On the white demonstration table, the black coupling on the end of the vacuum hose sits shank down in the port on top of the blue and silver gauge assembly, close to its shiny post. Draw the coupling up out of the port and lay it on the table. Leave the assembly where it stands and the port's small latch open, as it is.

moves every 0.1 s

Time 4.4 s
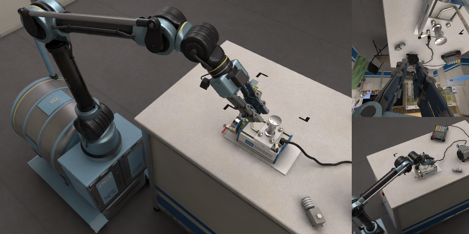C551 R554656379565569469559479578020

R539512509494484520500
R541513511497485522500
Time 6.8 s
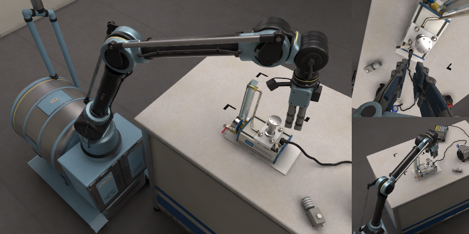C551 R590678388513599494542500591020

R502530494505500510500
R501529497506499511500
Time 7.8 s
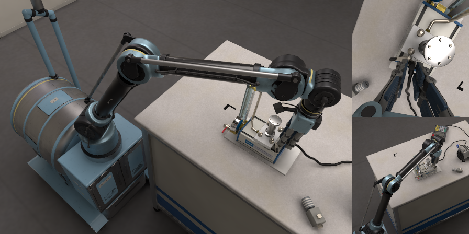C551 R590700386492600504542499591020

R500505500
R499503501
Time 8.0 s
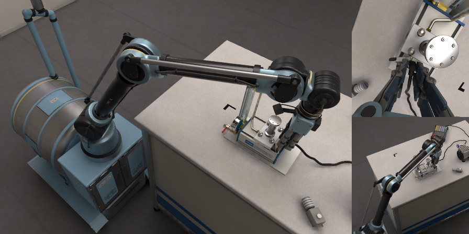C551 R590700386492600504542499591020

hold
R499500501
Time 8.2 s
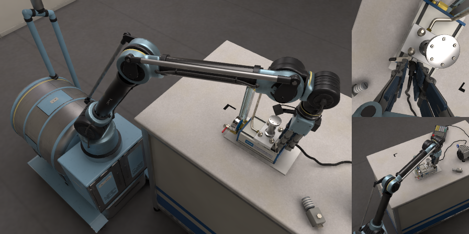C551 R591701386492600504542499591020

hold
hold
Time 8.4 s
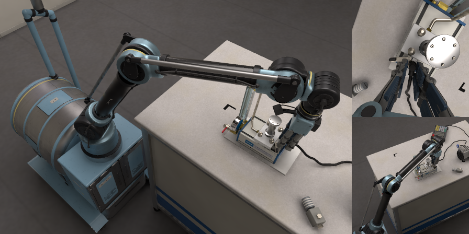C551 R591701386492600504542500591020

R499499501500500500480
hold
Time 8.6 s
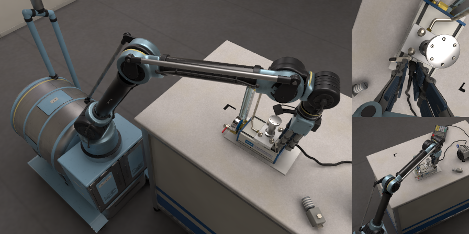C551 R591701386492600504542500591018

hold
hold
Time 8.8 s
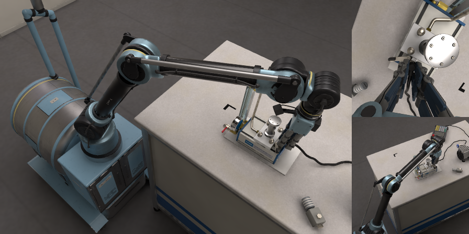C551 R591701386492600504541499591013

hold
hold
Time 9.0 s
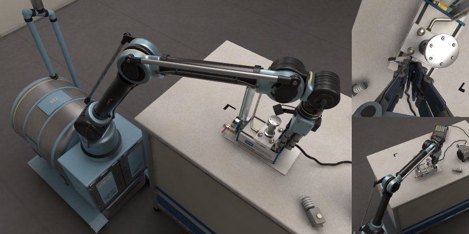C551 R591701386492600504541499591013

R499499501499500498500
R498498501497500495500
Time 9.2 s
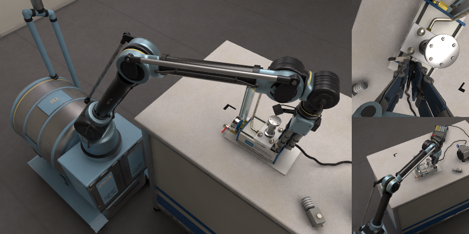C551 R591701386493600503541500591013

R498497502496500493500
R497497502496500492500
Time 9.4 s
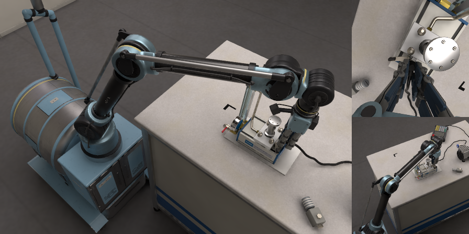C551 R590701386497600501541500591013

R497495502497501493500
R498493501498501494500
